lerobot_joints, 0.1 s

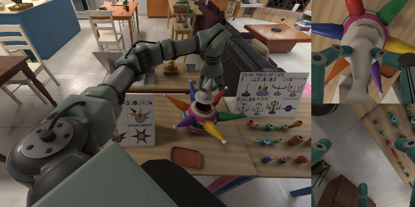R joints 122 23 -119 64 -93 111 -159, 593 -206 463, -1 0 -100, 91 -41 -1, 110, tips 0 -63 147, 55 31 147, -54 31 147. L joints 83 34 -72 81 -138 111 -76, 620 203 303, 18 -10 -98, 8 -99 11, 33, tips 0 22 146, 24 -13 146, -21 -12 146. Torso joints 444. Base. Head 43 47. Camera 87 53 719, 50 47 -73, 68 -73 0
{"right_j1.pos": 122.4, "right_j2.pos": 23.1, "right_j3.pos": -118.9, "right_j4.pos": 63.7, "right_j5.pos": -93.4, "right_j6.pos": 111.1, "right_j7.pos": -158.6, "right_grip.pos": 77, "right_thumb_x.pos": 0.0, "right_thumb_y.pos": -63.1, "right_thumb_z.pos": 146.6, "right_index_x.pos": 54.8, "right_index_y.pos": 31.0, "right_index_z.pos": 146.9, "right_middle_x.pos": -54.1, "right_middle_y.pos": 31.2, "right_middle_z.pos": 146.8, "left_j1.pos": 83.1, "left_j2.pos": 34.2, "left_j3.pos": -72.1, "left_j4.pos": 81.2, "left_j5.pos": -137.8, "left_j6.pos": 111.1, "left_j7.pos": -76.4, "left_grip.pos": 23, "left_thumb_x.pos": 0.0, "left_thumb_y.pos": 22.0, "left_thumb_z.pos": 146.1, "left_index_x.pos": 23.9, "left_index_y.pos": -13.3, "left_index_z.pos": 146.0, "left_middle_x.pos": -20.6, "left_middle_y.pos": -12.1, "left_middle_z.pos": 146.2, "t1.pos": 443.8, "forward.pos": 0.0, "left.pos": 0.0, "turn_left.pos": 0.0, "pan.pos": 42.9, "tilt.pos": 46.9}

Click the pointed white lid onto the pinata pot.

{"right_j1.pos": 122.3, "right_j2.pos": 23.1, "right_j3.pos": -118.8, "right_j4.pos": 63.8, "right_j5.pos": -93.4, "right_j6.pos": 111.0, "right_j7.pos": -158.5, "right_grip.pos": 78, "right_thumb_x.pos": 0.0, "right_thumb_y.pos": -63.7, "right_thumb_z.pos": 146.5, "right_index_x.pos": 54.7, "right_index_y.pos": 30.8, "right_index_z.pos": 146.8, "right_middle_x.pos": -54.5, "right_middle_y.pos": 30.8, "right_middle_z.pos": 146.7, "left_j1.pos": 80.5, "left_j2.pos": 32.7, "left_j3.pos": -72.1, "left_j4.pos": 80.6, "left_j5.pos": -139.3, "left_j6.pos": 109.3, "left_j7.pos": -76.5, "left_grip.pos": 13, "left_thumb_x.pos": 0.0, "left_thumb_y.pos": 2.9, "left_thumb_z.pos": 137.1, "left_index_x.pos": 1.4, "left_index_y.pos": 2.1, "left_index_z.pos": 132.9, "left_middle_x.pos": 2.7, "left_middle_y.pos": 1.3, "left_middle_z.pos": 132.5, "t1.pos": 444.6, "forward.pos": 0.0, "left.pos": 0.0, "turn_left.pos": 0.0, "pan.pos": 42.9, "tilt.pos": 46.9}
